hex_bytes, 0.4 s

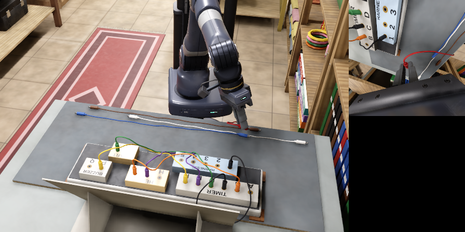R 206 747 862, 31 93 -20, -32 30 90, 11. Base. Camera 1022, 0 64 77, 100 -1 0

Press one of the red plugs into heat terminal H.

C6E74D626804B2E373FFF800800800
